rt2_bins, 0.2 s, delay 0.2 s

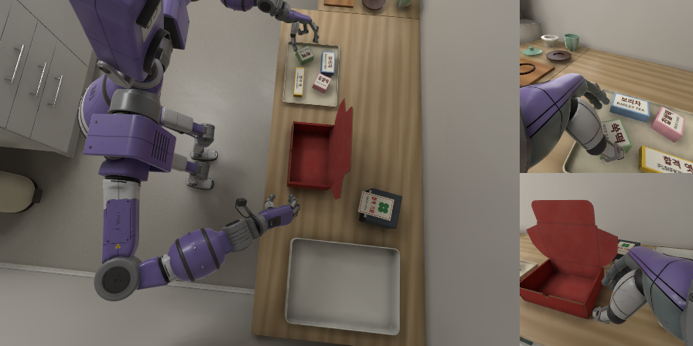R 488 -257 169, 7 59 -81, 100 0 9, 40, tips 15 19 125, 21 74 125, 4 74 126, -12 75 122. L 536 381 75, 34 -55 -77, -85 -52 0, 74, tips 15 -2 124, 24 -91 125, 6 -92 125, -10 -40 66. Base. Camera 428 -364 1058, -2 20 -98, 100 10 0

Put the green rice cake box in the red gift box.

0 128 128 128 128 128 128 147 128 128 128 128 128 128 128 128 128 128 128 128 130 125 113 128 128 128 68 128 124 128 128 129 128 128 130 128 128 128 128 128 128 128
